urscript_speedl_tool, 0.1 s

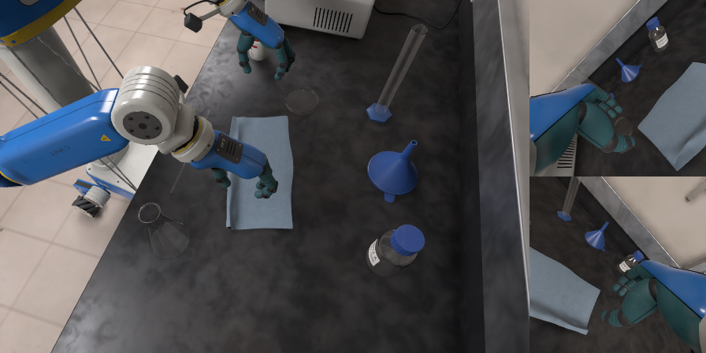R -32 496 256, -1 100 -1, 99 0 -17, 43, tips 15 17 124, 21 75 126, 4 76 126. L 3 489 522, 0 100 0, -98 0 18, 50, tips 15 -14 124, 21 -79 126, 4 -80 125. Camera 658, 1 88 48, 100 -1 0

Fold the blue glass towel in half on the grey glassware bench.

speedl(in_tool([-0.014, -0.031, 0.120, 0.11, -0.13, -0.08]), a=5) # right
rq_move(163) # right
set_thumb([0.001, 0.021, 0.001]) # right
set_index([0.000, -0.041, 0.000]) # right
set_middle([0.000, -0.026, 0.000]) # right
speedl(in_tool([0.000, 0.000, 0.000, 0.00, 0.00, 0.00]), a=5) # left
rq_move(121) # left
set_thumb([0.000, 0.000, 0.000]) # left
set_index([0.000, 0.000, 0.000]) # left
set_middle([0.000, 0.000, 0.000]) # left
